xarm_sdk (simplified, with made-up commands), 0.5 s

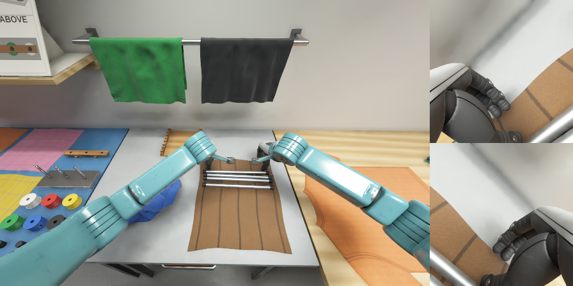R 583 -183 775, 0 0 -100, 100 -1 0, 32, tips 15 23 124, 21 70 125, 4 70 125. L 587 23 775, 0 0 -100, -100 1 0, 31, tips 15 -24 124, 21 -69 125, 4 -70 125. Base. Head 0 45. Camera 179 0 1290, 71 0 -71, 0 -100 0
right.set_servo_cartesian([583.2, -183.2, 775.0, 179.8, 0.2, 89.6])
right.set_gripper_position(280)
right.move_thumb(14.8, 23.4, 124.3)
right.move_index(21.1, 70.1, 125.3)
right.move_middle(4.3, 69.9, 125.2)
left.set_servo_cartesian([587.5, 22.8, 775.0, -179.7, 0.0, -90.5])
left.set_gripper_position(275)
left.move_thumb(15.1, -23.6, 124.3)
left.move_index(21.0, -69.4, 125.3)
left.move_middle(4.2, -70.0, 125.1)
base.move(0.0, 0.0, 0.0)
head.move(0.1, 45.0)

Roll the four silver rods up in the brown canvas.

right.set_servo_cartesian([583.1, -183.2, 771.1, 180.0, 0.2, 89.6])
right.set_gripper_position(0)
right.move_thumb(17.8, 52.7, 114.2)
right.move_index(20.1, 51.6, 119.3)
right.move_middle(4.3, 61.0, 121.9)
left.set_servo_cartesian([587.4, 22.8, 772.0, -180.1, 0.0, -90.5])
left.set_gripper_position(0)
left.move_thumb(18.1, -53.8, 114.2)
left.move_index(20.0, -50.8, 120.0)
left.move_middle(4.2, -59.8, 122.0)
base.move(-0.1, -0.2, 0.0)
head.move(0.1, 44.9)
